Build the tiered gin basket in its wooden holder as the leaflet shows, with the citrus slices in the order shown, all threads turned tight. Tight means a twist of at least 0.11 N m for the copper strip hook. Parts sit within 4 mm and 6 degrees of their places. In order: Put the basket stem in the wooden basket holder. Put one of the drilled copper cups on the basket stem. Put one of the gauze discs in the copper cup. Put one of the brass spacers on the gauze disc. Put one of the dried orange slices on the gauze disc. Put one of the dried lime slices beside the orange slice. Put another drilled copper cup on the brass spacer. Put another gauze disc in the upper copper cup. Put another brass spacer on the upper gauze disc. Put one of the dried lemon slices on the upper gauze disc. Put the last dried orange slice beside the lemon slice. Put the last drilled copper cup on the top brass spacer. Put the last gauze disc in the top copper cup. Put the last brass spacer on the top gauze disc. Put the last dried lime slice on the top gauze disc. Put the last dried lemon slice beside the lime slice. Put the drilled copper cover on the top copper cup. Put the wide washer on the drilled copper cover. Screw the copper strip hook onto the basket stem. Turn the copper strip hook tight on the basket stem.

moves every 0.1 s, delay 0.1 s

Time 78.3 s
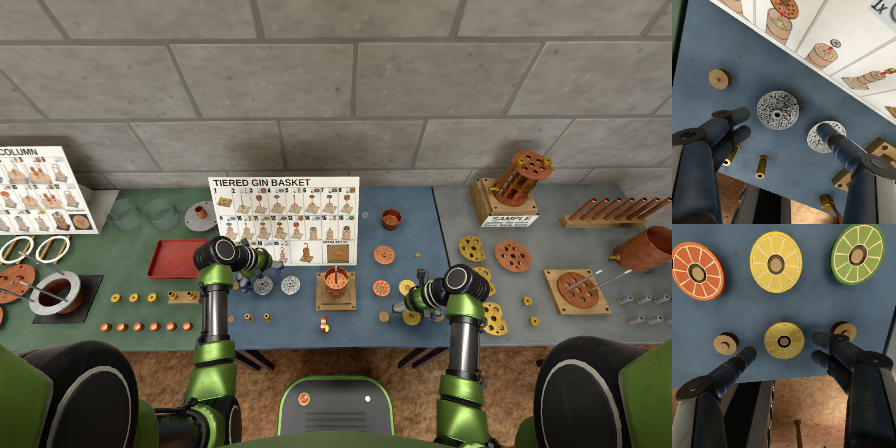C558 R558717311501600500600499501059t500461645i512538647m488538647e554656228 L448716335499600499590501543073t500546645i512456646m488456647e448657243 E500558

L499500499
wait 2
Lt500491500i500509500m500508500
Lt500488500i500512500m500512500
Lt500488500i500512500m500512500
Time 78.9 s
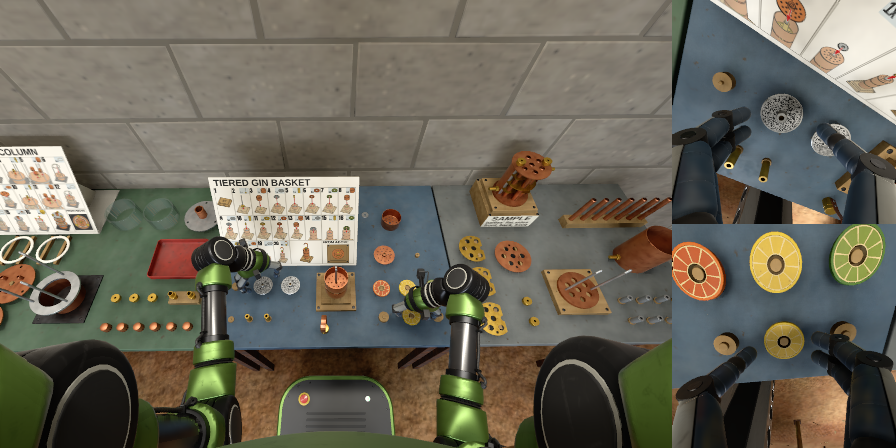C558 R558717311501600500600499501059t500461645i512538647m488538647e554656228 L447716335498600499590502543070t500544645i512457647m488457647e448657243 E500558

Lt500488500i500512500m500512500
Lt500488500i500512500m500512500
Lt500488500i500512500m500513500
Lm500509500
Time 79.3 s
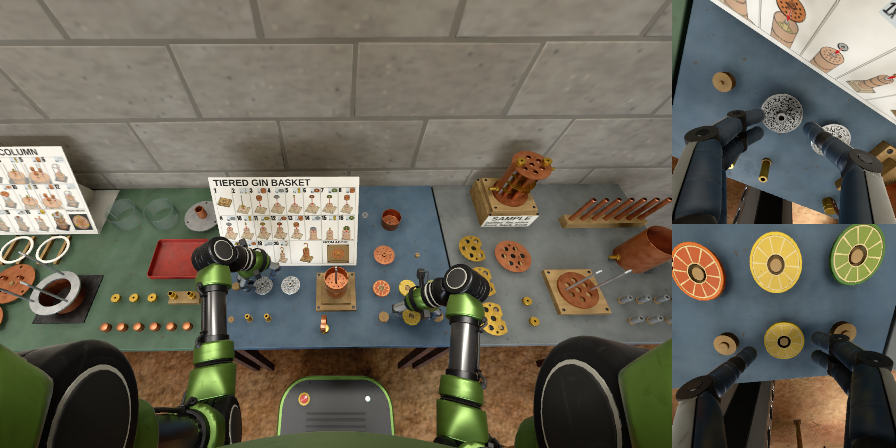C558 R558717311501600500600499501059t500461645i512538647m488538647e554656228 L447716335498600499590502543039t500528646i512473647m488472647e448657243 E500558

Lt500496499i500504499m500504499
Lt500497500i500503500m500504500
Lt500497499i500502499m500503499
Lt500492497i500506498m500507498
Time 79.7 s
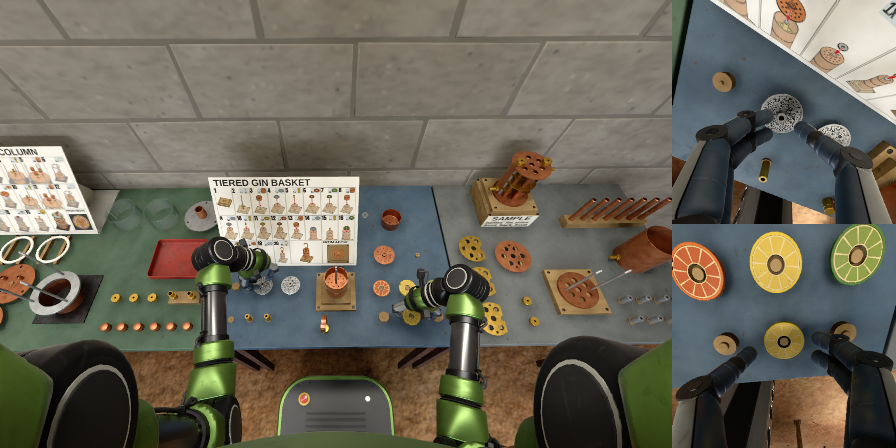C558 R558717311501600500600499501059t500461645i512538647m488538647e554656228 L448716335498600499590502543021t500520645i512481646m488481647e448657243 E500558

Lt500499500i500501500m500501500
Lt500496499i500503499m500504499
Lt500502502i500500501m500499501
Lt500498500i500501500m500502500
Lt500502501i500500501m500498501
L500500499
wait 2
L500500499
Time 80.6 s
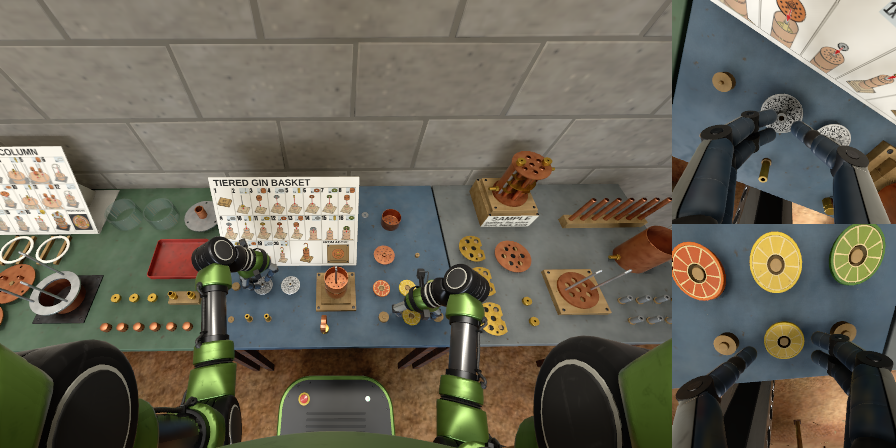C558 R558717311501600500600499501059t500461645i512538647m488538647e554656228 L447716335498600499590502543016t500517645i512484646m488484647e448657243 E500558

hold
L500501499
L500503499
L500506499
L500509499
L500510499501500500500
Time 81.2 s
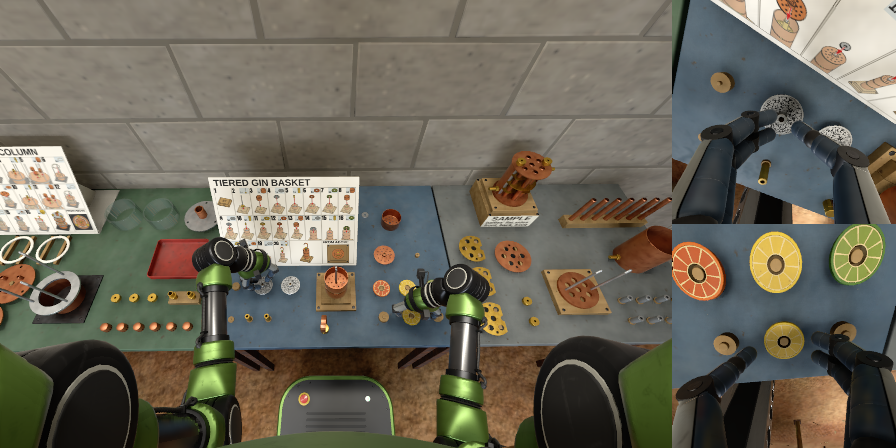C558 R558717311501600500600499501059t500461645i512538647m488538647e554656228 L447717335498600499590502543016t500517645i512484646m488484647e448657243 E500558

L500511499
L500509499
L500507499
hold
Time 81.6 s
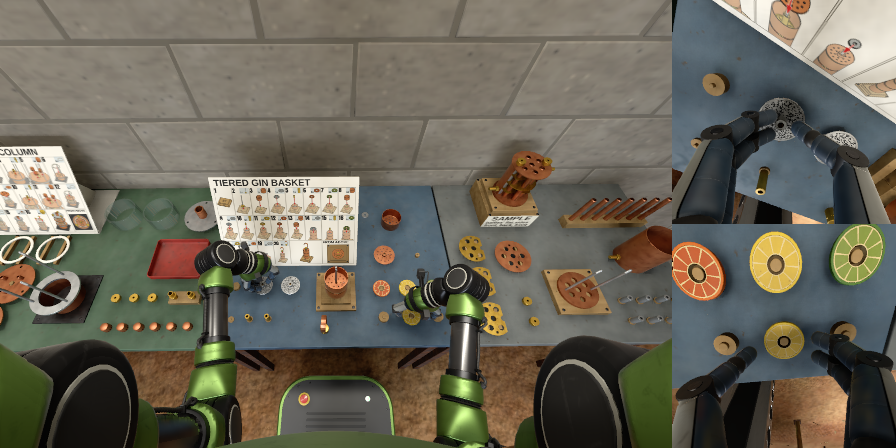C558 R558717311501600500600499501059t500461645i512538647m488538647e554656228 L447721335498600500590502543016t500517645i512484646m488484647e448657243 E500558

hold
hold
Lt500497500i500503500m500504500
Li500504500m500505500
Lt500496500i500504500m500505500
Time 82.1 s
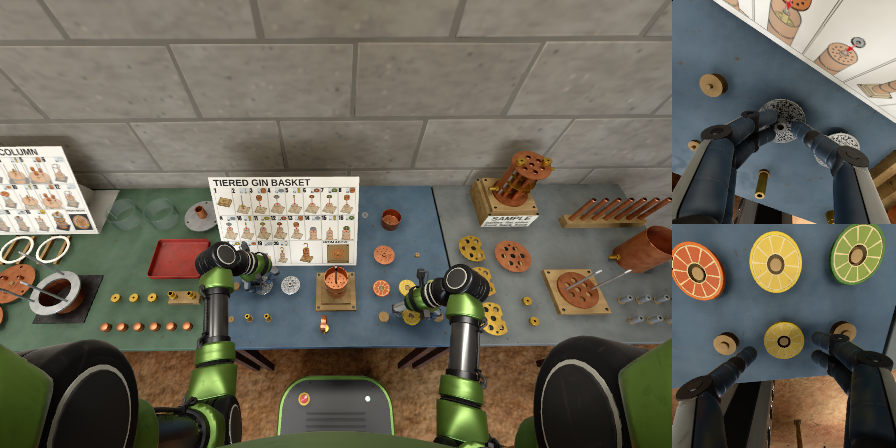C558 R558717311501600500600499501059t500461645i512538647m488538647e554656228 L447722335498600500590501543015t500516645i512485646m488484647e448657243 E500558

Lt500496500i500504500m500505500
Li500504500m500501500
Lt500496501i500504501
Lt500501501i500505500m500499500
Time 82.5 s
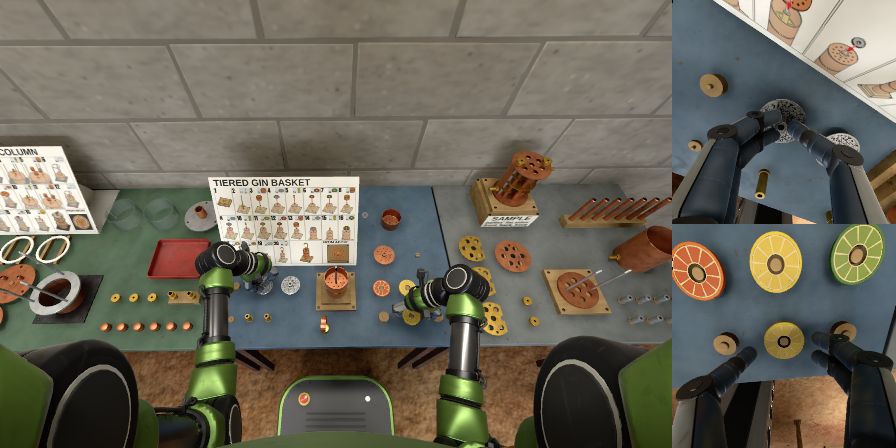C558 R558717311501600500600499501059t500461645i512538647m488538647e554656228 L447722335498600500590502543006t500512645i512489646m488489647e448658243 E500558

Lt500499499i500501499m500502499
Lt500497498i500503498m500506498
Lt500496498i500503498
L500498499t500496498m500504499
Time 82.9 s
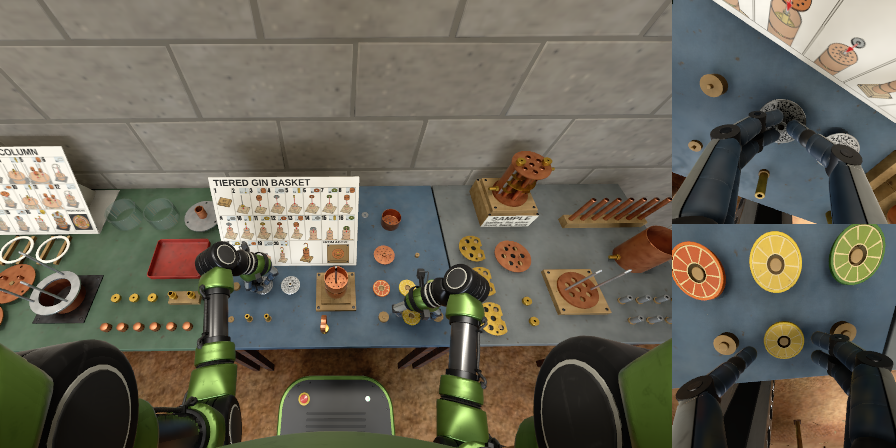C558 R558717311501600500600499501059t500461645i512538647m488538647e554656228 L447722335498600500590501543004t500511645i512491647m488489646e448657243 E500558

L500488498
L504474498i500503499
L517462495
L533455492
